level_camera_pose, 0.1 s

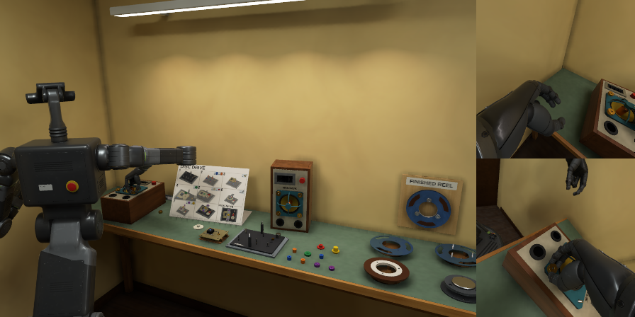R -583 684 1885, 0 100 0, -100 0 10, 14, tips 15 34 123, 24 63 125, 6 62 125, -10 40 60, -21 39 54. L -887 614 1844, 64 71 30, 42 0 -91, 29, tips 15 -25 124, 24 -68 125, 6 -69 126, -10 -40 66, -21 -39 60. Base. Camera 836, -1 26 96, 100 2 0
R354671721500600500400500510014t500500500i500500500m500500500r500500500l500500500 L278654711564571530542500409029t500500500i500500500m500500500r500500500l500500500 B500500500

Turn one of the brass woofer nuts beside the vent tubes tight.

R354671721500600501410500543000t503515495i498491497m500493497r500501497l500500498 Lt500501500r500500499
